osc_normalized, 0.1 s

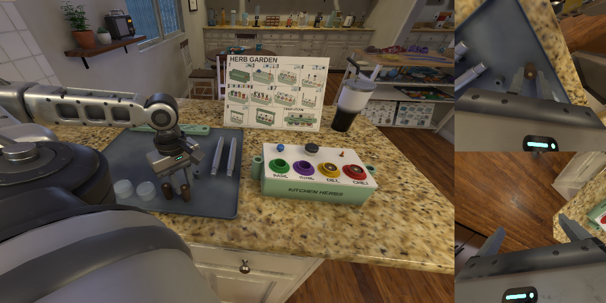R 380 -319 340, 0 0 -100, 0 100 0, 110. L 226 360 63, -1 -10 -99, -100 10 0, 25. Base. Head 46 40. Camera 99 61 435, 53 55 -64, 72 -69 0

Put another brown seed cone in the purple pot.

[0.000, 0.000, 0.000, 0.000, 0.000, 0.000, -1.00, 0.040, -0.030, 0.062, 0.000, 0.000, 0.000, 0.74, 0.000, 0.000, 0.000, 0.000, 0.000]
